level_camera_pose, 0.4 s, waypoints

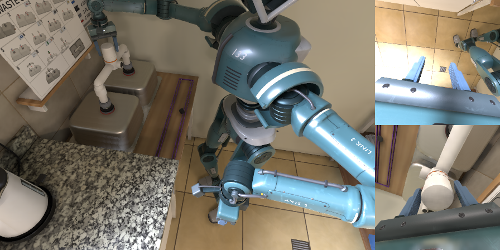R -363 556 919, 1 100 -1, -89 0 -47, 71. L 119 626 207, 0 100 0, 27 0 96, 53. Base. Camera 927, 2 77 64, 100 -2 0
R409639480501600499411500453071 L530657302500600500527500596053 B500500500

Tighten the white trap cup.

R409639480501600499471499404026
